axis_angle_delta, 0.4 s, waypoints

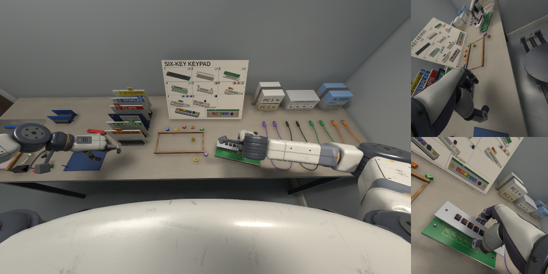R 424 -162 55, 0 0 -100, 97 -23 0, 41, tips 15 19 124, 23 75 125, 6 75 125, -10 42 56, -22 41 51. L 360 410 92, 0 -1 -100, -43 90 -1, 41, tips 15 -9 117, 15 -85 118, 7 -44 74, -10 -40 66, -22 -39 59. Base. Head 0 58. Camera 119 0 628, 53 0 -85, 0 -100 0

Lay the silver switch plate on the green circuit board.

right position: -1.5 0.4 -0.4; rotation: -1.00 -0.06 -0.02 0.5; gripper: 2.6; thumb: 0.1 1.9 -0.4; index: -0.1 -1.0 -0.2; middle: 0.0 -1.1 -0.3; ring: 0.0 0.0 0.0; little: 0.0 0.0 0.0
left position: 0.0 0.0 0.0; gripper: 4.1; thumb: 0.0 0.0 0.0; index: 0.0 0.0 0.0; middle: 0.0 0.1 0.0; ring: 0.0 0.0 -0.1; little: 0.0 0.0 -0.1
head: 0.1 0.0
